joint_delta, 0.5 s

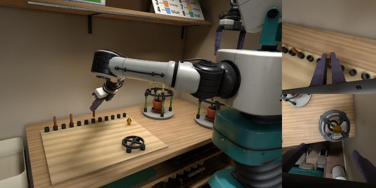R joints 140 26 -109 76 132 -106 48, 440 -160 431, 0 0 -100, 0 -100 0, 128. L joints 100 62 -119 85 -126 57 82, 610 535 100, 49 42 -76, 66 -75 0, 11. Torso joints 394. Base. Camera -413 571 483, 92 -28 -28, -28 -96 5

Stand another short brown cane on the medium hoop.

R501499500498500499499500 L604455525567568621478489 T499 B500500500
